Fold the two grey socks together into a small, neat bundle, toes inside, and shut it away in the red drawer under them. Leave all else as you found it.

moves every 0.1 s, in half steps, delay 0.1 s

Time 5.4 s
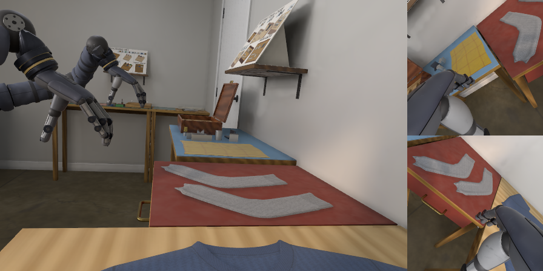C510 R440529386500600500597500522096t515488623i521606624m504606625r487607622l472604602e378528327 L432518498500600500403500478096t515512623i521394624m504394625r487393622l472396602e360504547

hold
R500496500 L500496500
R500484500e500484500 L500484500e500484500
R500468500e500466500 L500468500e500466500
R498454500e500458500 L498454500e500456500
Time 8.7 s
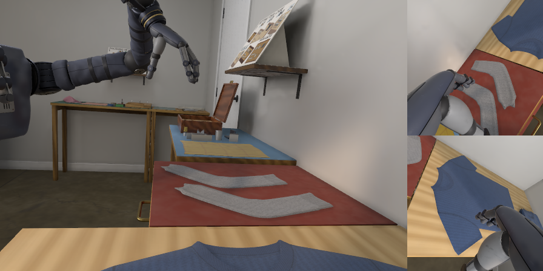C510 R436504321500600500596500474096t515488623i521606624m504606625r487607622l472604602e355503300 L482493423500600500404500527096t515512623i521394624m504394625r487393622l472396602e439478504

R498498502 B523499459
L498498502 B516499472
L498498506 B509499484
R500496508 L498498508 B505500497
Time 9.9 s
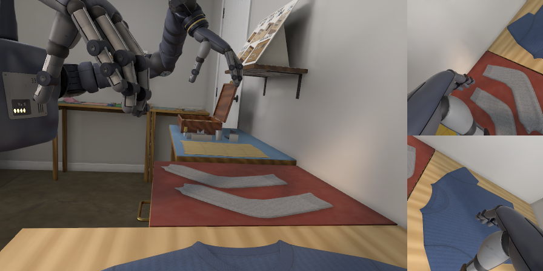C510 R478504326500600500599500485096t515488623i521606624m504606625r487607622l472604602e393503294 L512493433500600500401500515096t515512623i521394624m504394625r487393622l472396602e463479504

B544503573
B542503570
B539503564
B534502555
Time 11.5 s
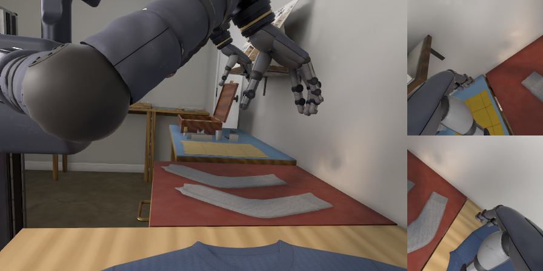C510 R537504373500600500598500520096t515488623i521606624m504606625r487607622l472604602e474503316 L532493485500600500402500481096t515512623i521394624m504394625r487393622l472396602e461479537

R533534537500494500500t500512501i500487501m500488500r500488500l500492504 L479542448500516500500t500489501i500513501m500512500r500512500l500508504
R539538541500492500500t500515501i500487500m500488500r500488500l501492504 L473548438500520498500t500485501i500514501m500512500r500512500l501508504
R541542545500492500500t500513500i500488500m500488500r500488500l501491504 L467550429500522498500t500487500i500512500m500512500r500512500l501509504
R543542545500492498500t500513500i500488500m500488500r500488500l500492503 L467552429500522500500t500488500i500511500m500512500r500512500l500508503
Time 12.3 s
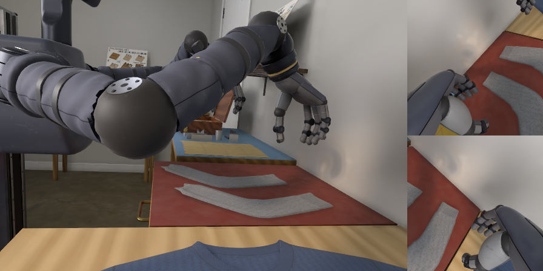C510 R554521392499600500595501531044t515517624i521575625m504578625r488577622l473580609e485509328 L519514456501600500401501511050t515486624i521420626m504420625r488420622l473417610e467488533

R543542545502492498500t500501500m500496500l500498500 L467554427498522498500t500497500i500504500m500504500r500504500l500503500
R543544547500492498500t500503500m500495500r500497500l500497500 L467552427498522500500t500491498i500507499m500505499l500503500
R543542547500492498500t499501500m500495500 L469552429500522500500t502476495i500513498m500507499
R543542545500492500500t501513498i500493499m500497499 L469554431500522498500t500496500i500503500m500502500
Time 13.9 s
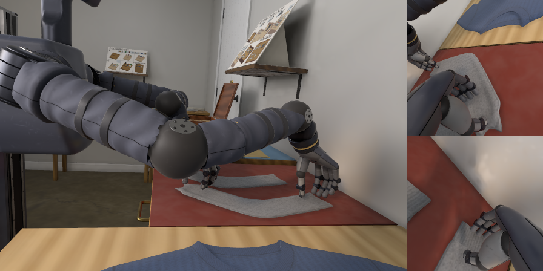C510 R577559416500600500589500545035t515522625i521572626m504572626r488573622l472575609e495523353 L502559416503600498414504551042t515482625i521425625m504425626r488424622l472422610e476513511

R500500500
R500504500 L500504500
R500508498 L500508500
R500512498 L500512500500502500500
R500512498 L500512500
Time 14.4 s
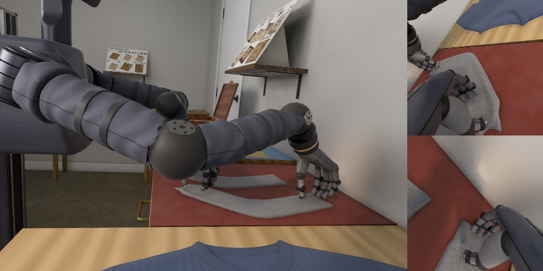C510 R577560416500600500589500545035t515522625i521572626m504572626r488573622l472575609e495524353 L502560416503600498414503551042t515482625i521425625m504425626r488424622l472422610e476514511

R500510500 L500510502
R500510500 L500510502
R500510500 L500510500
R500514500 L500514500
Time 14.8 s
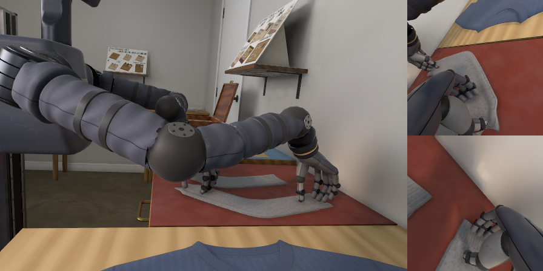C510 R577562415500600500589499545036t515521625i521572626m504572626r488573622l472575609e495525353 L502562416503600498414504551041t515482624i521425625m504425626r488424622l472422610e476515511

R502502500m500500499 L502500500
hold
Lt501501500
hold
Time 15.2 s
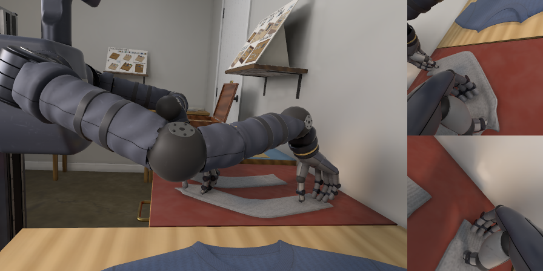C510 R578562415500600500589500545036t515521625i521572625m504572625r488573622l472575609e495524353 L502562416503600498414503551042t515482624i521425625m504425626r488424622l472422610e476515511

Lt501500500
R500502500m500500501
Rt500503500i500497500m500499501r500497500l500498500 Lt501498500i500502500m500503500r500503500
R498504498t500506500i500494500m500496501r500495500l500496500 L502504498t500495500i500505500m500506500r500505500l500503500
R496508498m500495500r500495500l500496500 L504508498r500505500
R494510498t500506500i500494500m500494500r500495500l500495500 L506508498t500495500i500505500m500506500r500505500l500503500
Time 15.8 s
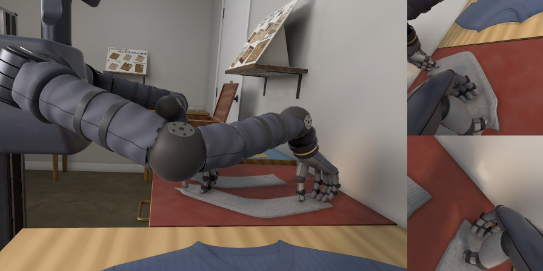C510 R577562415500600500589500545032t515523625i521570626m504571626r488571622l472573609e495524353 L502562416503600498414504551039t515481624i521427625m504427626r488427622l472423610e476515511

R494510496t500506500i500494500m500494500r500495500l500495500 L508508496t500495500i500505500m500506500r500505500l500503500
R496510496i500494500m500495500r500495500l500495500 L508506496i500505500m500506500r500505500l500504500
R496510496t501505500i500494500m500494500r500495500l500494500 L508506496t501495500i500505500m500506500r500505500
R494510496t500506500i500494500m500495500r500495500l500494500 L508508496t501495500i500505500m500506500r500505500l500504500
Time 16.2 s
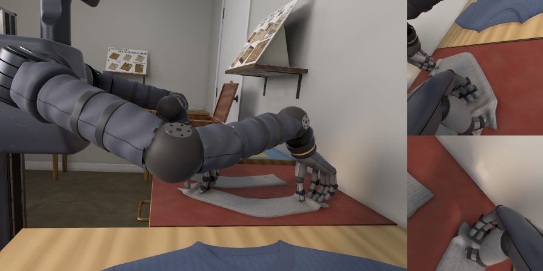C510 R576562415500600501589499545019t515529625i521562626m504564626r488564622l472567609e494525352 L503562416503600498414503551028t514478625i521433625m504435626r488433622l472427610e476515510

R494510496t500506500i500494500m500495500r500495500l500494500 L508508496t501494500i500505500m500506500r500505500l500505500
R496510496t501506500i500493500m500495500r500495500l500494500 L508506498i500505500m500506500r500505500l500505500
R496512496t501506500i500493500m500495500r500495500l500494500 L508506498t500494500i500505500m500506500r500505500l500506500
R494512496t501507500i500492499m500494500r500494500l501494500 L508508496t500494500i500505500m500506499r500505500l500506500
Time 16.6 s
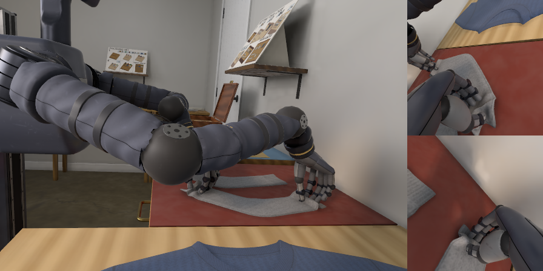C510 R575562414501600501589499545007t514534625i521556626m504558626r488558622l472560609e494525350 L504562415503600498414503551018t515473625i521439625m504442626r488439622l472433610e477515510

R494510496t500507499i500492498m500494500r500494500l501494500 L508508496t500494500i500505500m500506499r500505500l500506500
R496510496t501508499m500494499r500494500l500494500 L508508498t500493500i500505500m500506500r500505500l500506500
R498512496t501504499i500496499m500493499r500494500l500495500 L508508498t501493500i500505500m500505500r500505500l500506500
R498512496t502516495i499490497m500496498 L508508498t501493500i500506500m500505500r500505500l501507499
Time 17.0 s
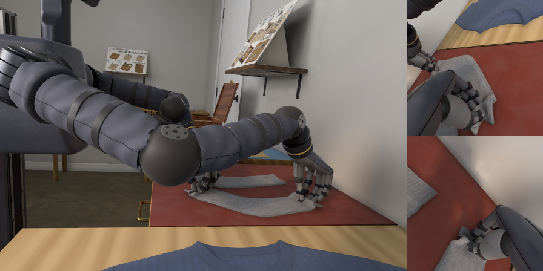C510 R574562414501600501589499545000t514537626i522552626m504552626r488551622l472552610e493525349 L505562414503600498414503551006t514468625i521445626m504449626r488445622l472440610e477515509

Rt504530487i497482492m501492495 L506508498t501492499i500506499r500506500l501507499
R500514496t506543477i496475488m501489493 L504508498t501493498i500503499m500502499l500507500
Rt506542477m501488493 Lt503477492i499511496m501506497
Lt505464483i498518492m501510495
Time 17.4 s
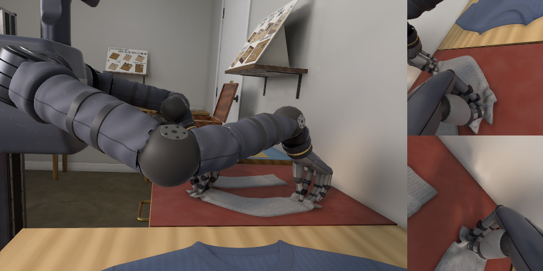C510 R573562414501600501589499545000t514540625i524550626m504552626r488547622l472549610e493525349 L506562414503600498414504551000t514465626i521450626m504452626r488452622l472449609e477515508

Ri496477488 Lt506457477i498521489m501512493
Rm503487494
Rt508541477 Li498521489
hold
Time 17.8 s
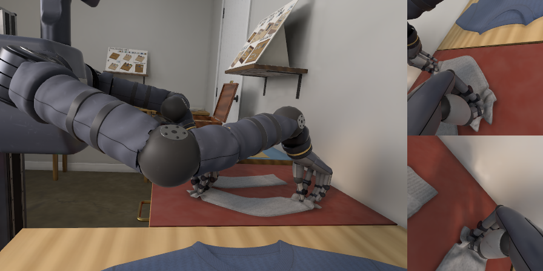C510 R573562414500600501589499545000t512541625i522550626m501552626r488547622l472549610e493525349 L506562414503600498414504551000t515463625i521450626m504453626r488453622l472451610e477515508

hold
R500490498498502502500 L500486502
R498470500 L500464506i498523489
R496448510500502500500 L498448512500502500500
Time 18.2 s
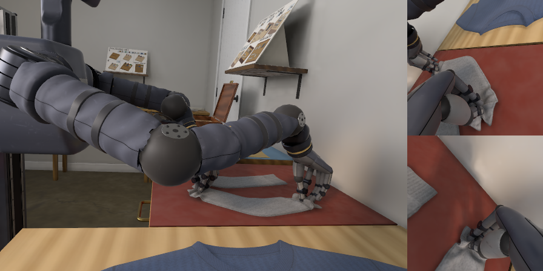C510 R573560414500600500589500545000t512541625i522550626m501552626r488547622l472549610e493525349 L506560414503600498414503551000t515462625i521450626m504453626r488453622l472451610e477515509

R492436516500504498500 L492440520
R486430528 L485434532500504500500t506458477
R481430540500504500500 L481432546e489458546
R477440554 L477440562500504500500e481460560
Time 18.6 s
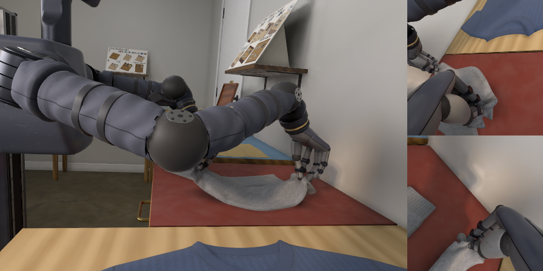C510 R571546418501600500590500543000t512541625i522550626m501552626r488547622l472549610e495519350 L504546420503600498415504553000t515462625i521450626m504453625r488453622l472451610e477508513

R471454563500504500500 L471454571500504500500
R467474567 L467474579500504500500
R465494569500502500500 L467496581
R467518569500504502500 L467518579500504502500
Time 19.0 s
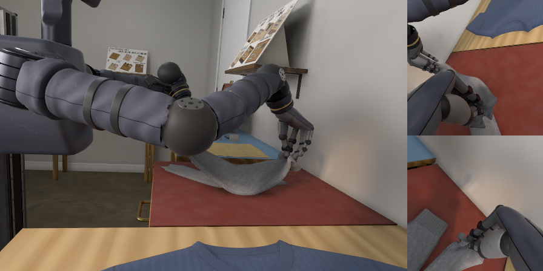C510 R564538432500600500592499540000t512541625i522550626m501552626r488547622l472549610e499515357 L497538436504600498417505555000t515462625i521450626m504453625r488453622l472451610e470503529

R469538565 L469538575
R473556556500502500500 L475554566502504502500
R479566546500504500500e496538528 L479566552502504500500e449532551
R485564530e494538520 L485566534
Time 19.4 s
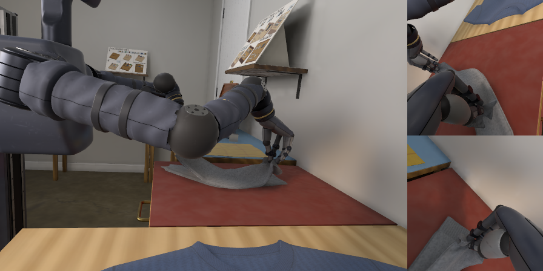C510 R558547446500600500593500538000t512541625i522550626m501552626r488547622l472549610e500518365 L491547452503600498418504558000t515462625i521449626m504453625r488453622l472451610e458509545

R490560518 L492560522500502502500
R496550510 L496550512
R498540506 L498538506500500500500
R498522502 L498522502
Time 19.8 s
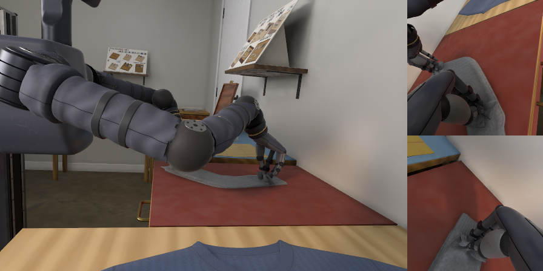C510 R556560450500600500593500537000t512541625i522550626m501552626r488547622l472549610e499525369 L489559456502600498419503559000t515462625i521449626m504453625r488453622l472451610e451515551

hold
R500506498500502500500
L500502502
R500504500500500500500
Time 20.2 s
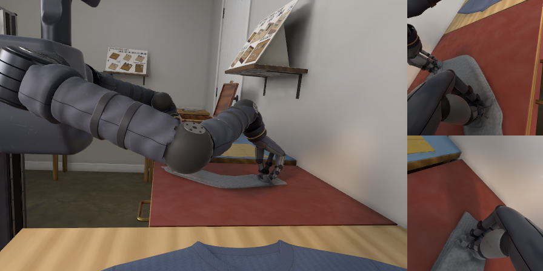C510 R556561450500600500593500536000t512541625i522550626m501552626r488547622l472549610e498526369 L489561456503600498419504559000t515462625i521449626m504453625r488453622l472451610e451517551

L500502500
hold
Rt508539478m504488493 Lt505460478
R506504502t506527487i498487494m503495496r499507501l499506501 L494500506t503473487i499512494m500501497r499493501l499494501
R514502504t504500497i499508500m502510499r499521502l498519501 L488498510t501499497i500491500m499484500r499481501l498483501
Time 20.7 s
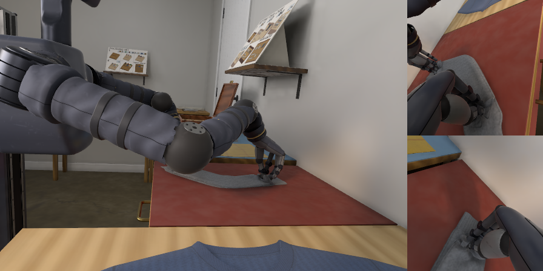C510 R556561450501600500593499537000t513541625i522550626m503552626r488547622l472549610e498526369 L489561456503600498419503559000t515462625i521449626m504453625r488453622l472451610e451517551

R516500506t502480500i500522500m500519499r499528501l499524500 L486494512t500519500i500479501m500470503r500472500l499475501
R514498504t503476500i499522500r500518500l501519499 L486492510t500525500i500476499m500476501l501477499
R510492502t502475500i500519499m500515500r501508498l501509499 L492490506i500480499m501485499r501489499
R506488502t501483499i500507499m500506500r501503498l501505499 L496488504t500509500i500492499m500495498r500495499l502493498
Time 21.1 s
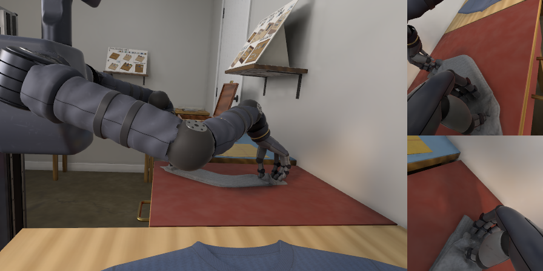C510 R559561451500600500593500537032t515523624i521571626m504570625r487573623l472573610e499525371 L486560459503600498419503559037t515479624i521428626m504426626r487426622l471425610e448516553

R502484502t500497500i500502500 L500492504496500496500
R500482500t499503501 L504500506494500492500
R500482500t499506501 L502506506496498494500
R500486500i500499500 L500510502
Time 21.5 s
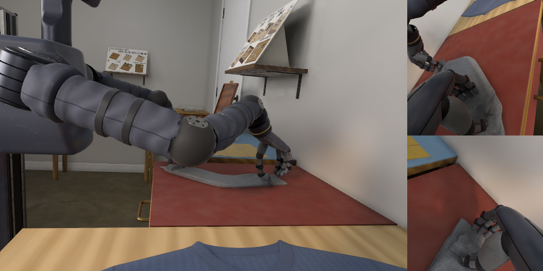C510 R560557451500600500593500537043t515517624i521575625m504574625r487575621l472577609e499524372 L486559460506600495419508558046t515484624i521423625m504423625r487422621l473421609e445516555

R500490500 L500514498
L500514498
R500498500 L500512500
L500508502
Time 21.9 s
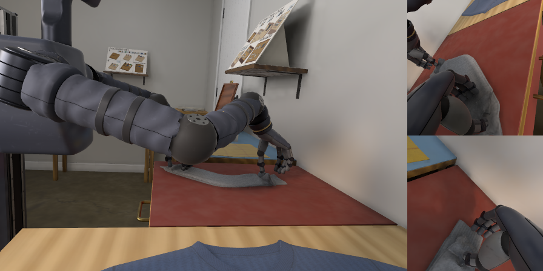C510 R560556451500600500593500537040t515519624i521574625m504574625r487575621l472577609e500522372 L486562459507600495419508558045t515484624i521423625m504423625r487422621l473421609e445518555

L500508502
R500500500
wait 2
Lt500496500i500504500m500504500r500504500l500506500
L502506500t500495500i500505500m500505500r500505500
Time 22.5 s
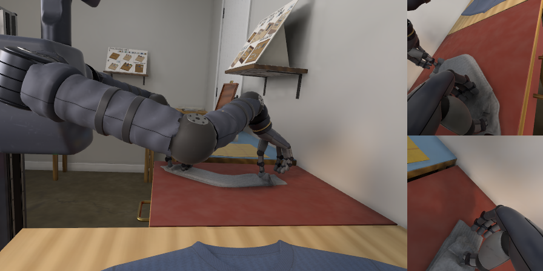C510 R559555451500600500593500537040t515519624i521574625m504574625r487575621l472577609e500522372 L486562460507600495419508558045t515483624i521423625m504423625r487422621l473421609e445519555

L504506498i500505500m500505500r500505500l500506500
L506506496i500505500m500505500r500505500l500506500
L508506496t500496500i500505500m500505500r500505500l500506500
L508508496i500505500m500505500r500505500l500505500
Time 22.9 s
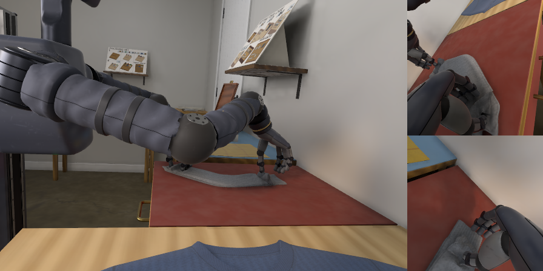C510 R559555451500600500593500537040t515519624i521574625m504574625r487575621l472577609e500522372 L487562459506600495419508558036t515480624i521429625m504428625r487428621l472428609e445519555

L506508498i500505500m500505500r500505500l500505500
L504508498t501496500i500505500m500505500r500505500l500504500
L506508498i500505500m500505500r500505500l500505500
L506508498t501497501i500506500m500505500r500505500l500504500
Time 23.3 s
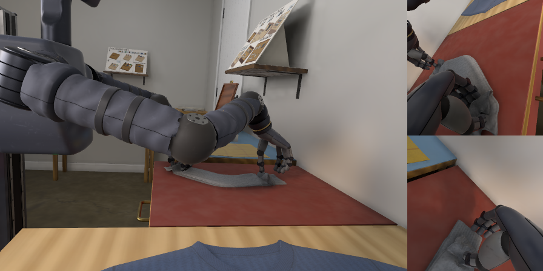C510 R559555451500600500593500537040t515519624i521574625m504574625r487575621l472577609e500522372 L488562458507600495419508558027t514477624i521435626m504434625r487435621l472435609e446519554

L506508496t501496501i500506500m500505500r500505500l500504500
L506508496t501495500i500506500m500505500r500505500l500504500
L506508498t501493500i500506500m500505500r500505500l500504500
L506508498t501493500i500507500m500505500r500505500l500504500
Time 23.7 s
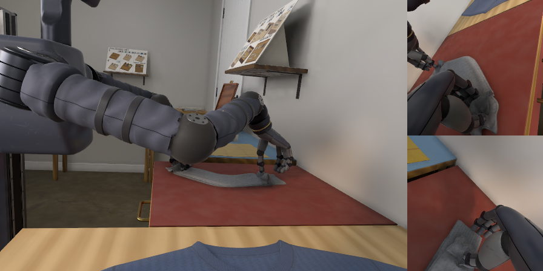C510 R559555451500600500593500537040t515519624i521574625m504574625r487575621l472577609e500522372 L489562458507600495419508558019t514475625i521441626m504440625r487441622l472440609e447519553

L506508496t500494500i500507500m500505500r500505500l500504500
L506508498t500493500i500508499m500505500r500505500l500504500
L504508498t501493500i500507498m500505500r500505500l500505500
Lt501492500m500505500r500505500l501505500
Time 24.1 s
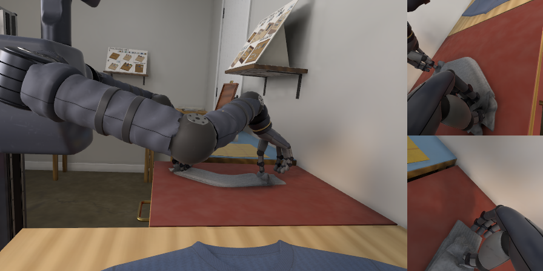C510 R559555451500600500593500537040t515519624i521574625m504574625r487575621l472577609e500522372 L490562457507600495419509558007t514469625i521448626m504446625r487447622l472445609e448519552

L502508500500500500500t501496499i500502500m500506500r500505500l501505500
Lt502487496i499505498m500503498
Lt504471490i498514494m501506496
Lt506459481i497521489m501509494
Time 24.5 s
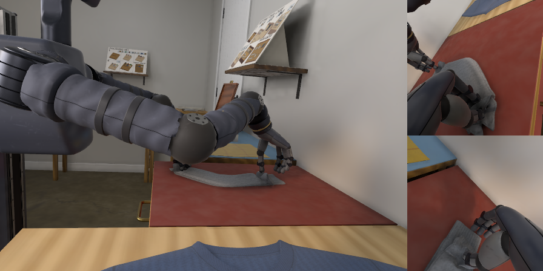C510 R559555451500600500593500537040t515519624i521574625m504574625r487575621l472577609e500522372 L490562456507600495419509558002t514468625i521450625m504450626r487453622l473451609e448519552

L500508502t506457478i497524488m501511494
hold
hold
hold
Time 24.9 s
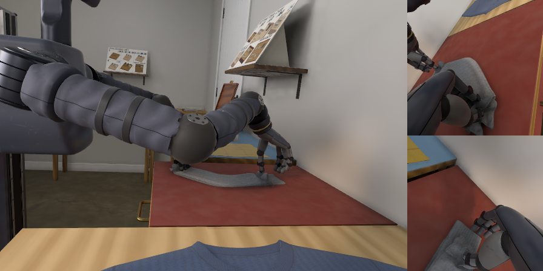C510 R559555451500600500593500537040t515519624i521574625m504574625r487575621l472577609e500522372 L490562456507600495419509558000t514466625i521450625m502450625r487453622l473451609e448519552

R492482482500502498500 L504486502500492500500t507458478
R483462464500504498500 L510464500500484500500
R475448446502504496500e493492446 L514448494500482500500
R467444431502506494500 L522440494500478500500
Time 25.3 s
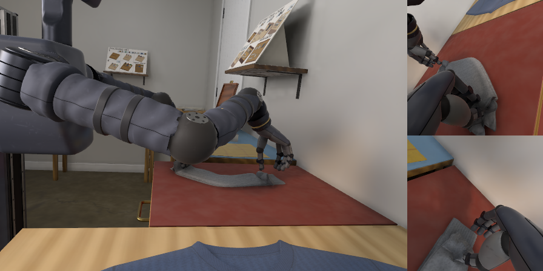C510 R558551448501600500594499535040t515519624i521574625m504574625r487575621l472577609e499521367 L491558457507600495416509553000t514466625i521450625m502451625r487453622l473451609e450518551

R461450419502506494500 L538434493500474500500
R459460415502506496500 L554432491502470500500
R458474411502508496500 L568440487502468500500e549458455
R456484407500506496500 L578452485500466500500e547464447
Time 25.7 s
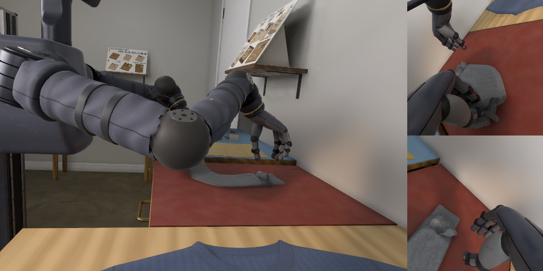C510 R550540431507600502595493531040t515519624i521574625m504574625r487575621l472577609e495519350 L500544455508600497407509535000t513465625i521451625m502451625r487453622l473451609e458511545

R456488405500506496500 L584466485500466500500e543474447
R456486407502506494500 L590480486500466498500
R456486407502506494500 L592496486500468498500
R456488407502506496500 L592508486500468498500
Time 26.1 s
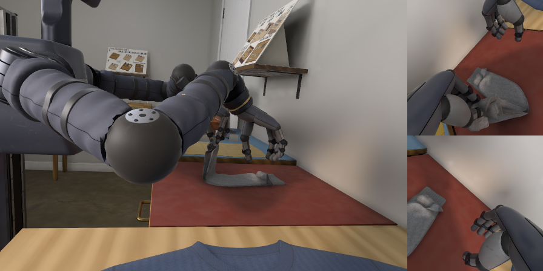C510 R540537410512599503596488526040t515519624i521574625m504574625r487575621l472577609e485518330 L518536452508600499401508510000t513465625i521451625m502450625r487453622l473451609e468505533

R458488411502506496500 L588524486502466498500
R461488419500506496500 L584538485502466498500t508458478e527510432
R469490435500506498500 L576552487500468498500e523512434
R477494454500504498500 L566562491500470498500
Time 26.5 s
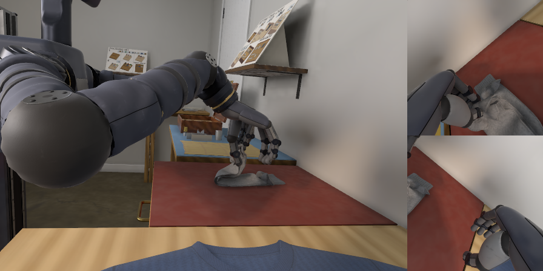C510 R531534391516599503596484521040t515519624i521574625m504574625r487575621l472577609e468513313 L538541449508600502401508485000t512465625i521451625m502450625r487454622l473451609e475506518

R488498478 L548566495500476498500
R498498494 L532562497500484498500
L520554498500492498500
L510542500
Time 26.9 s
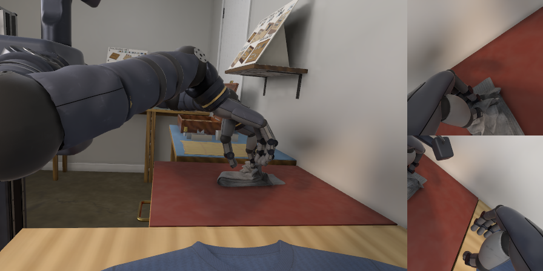C510 R528533384517598503597483519040t515519624i521574625m504574625r487575621l472577609e461510308 L549554447508600503406508467000t512465625i521451625m502450625r487454622l473451609e478511506

L502524498
hold
L500502500
hold
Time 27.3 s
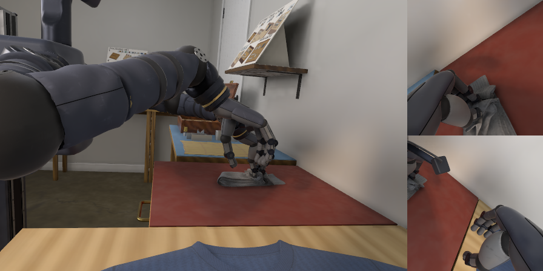C510 R528533384517598503597483519040t515519624i521574625m504574625r487575621l472577609e461510308 L551559447508600503406509466000t512465625i521451625m502450625r487454622l473451609e478514505

Lt508459479i497522488r500499500l500499500
L506502502t506472488i499510495m502503497r500492501l498493502
L510500504t504498498i500490501m502486501r499479502l497480502
L510498504t503518500i500475500m501478500r499471501l499474500
L510494504t503523501i499475500m501478500r500480500
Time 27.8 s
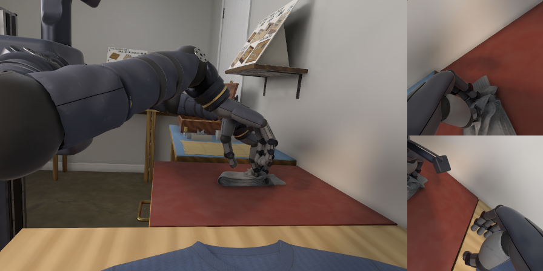C510 R528533384517598503597483519040t515519624i521574625m504574625r487575621l472577609e461510308 L552559448508600503406509466003t513462623i522445626m503442625r486440623l470439611e478514505

L506488504t502524501i499480499m501484500r502492498
L502482502t501515499i499493499m501493500r501496498l502494499
L500472500t500506499
L500460500t499498500i500501500r500497500
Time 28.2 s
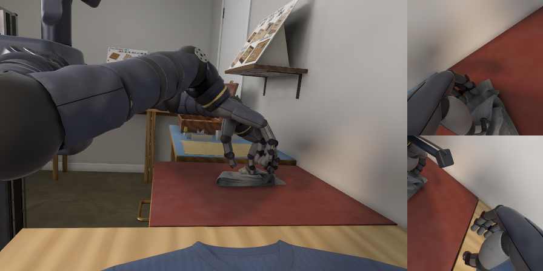C510 R528533384517598503597483519040t515519624i521574625m504574625r487575621l472577609e461510308 L553556448508600503406509466050t516488624i521423625m504423625r488425621l472422609e478513505

L500450500t499495500e504470498
L500444500e504464498
L500452500t500497500e502468500
L500466500e502480498
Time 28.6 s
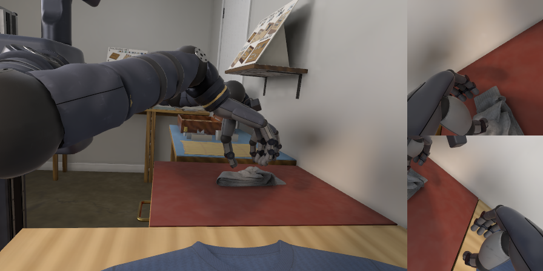C510 R528533384517599503597483519040t515519624i521574625m504574625r487575621l472577609e461510308 L553545448509600503406509466046t515484624i521423625m504423625r488423622l473421609e479507505

L500482500
hold
hold
hold
B497500502
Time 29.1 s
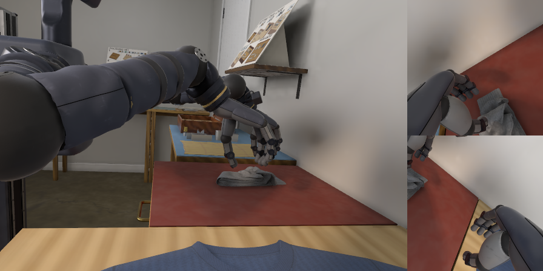C510 R528533384517598503597483519040t515519624i521574625m504574625r487575621l472577609e461511308 L553542448508600503406509466045t515483624i521423625m504423625r488423622l473421609e479504504

B490500509
B479500519
R494496502 L494496502 B468499530
L494494504 B458498539
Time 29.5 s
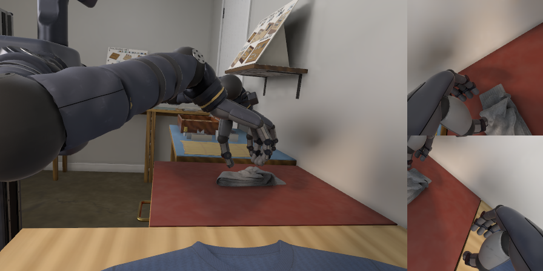C510 R526534387516599504596483522040t515519624i521574625m504574625r487575621l472577609e460511309 L549543451508600503407509464045t515483624i521423625m504423625r488423622l473421609e472504506

L496496504500498500500 B450498545
R498498502 B443498549
B439497554
L496496500 B436497558
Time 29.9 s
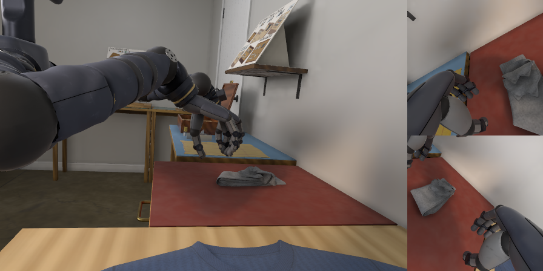C510 R509533400516599506592483535040t515519624i521574625m504574625r487575621l472577609e455511314 L523542467507600504413508451045t515483624i521423625m504423625r488423622l473421609e441504510

B435497557
L500500500 B436497556
B440497554
B445497549
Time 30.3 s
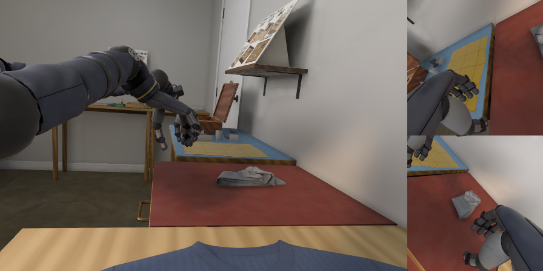C510 R485533414515598508585483551040t515519624i521574625m504574625r487575621l472577609e447511319 L487542482507600506423509436045t515483624i521423625m504423625r488423622l473421609e398504510

L502502500 B452498542
B460498534
B470499526
L504502500 B481499516
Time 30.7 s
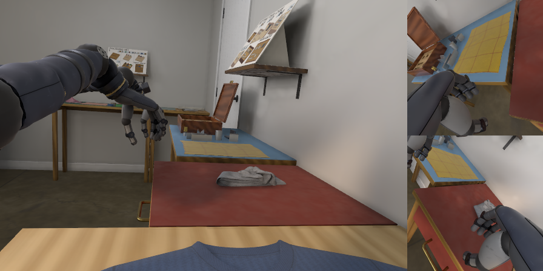C510 R465533421514598511577483562040t515519624i521574625m504574625r487575621l472577609e441511322 L458542489506600507433509426045t515483624i521423625m504423625r488423622l473421609e366504504

R504502498 L506502498 B492499506
hold
hold
hold
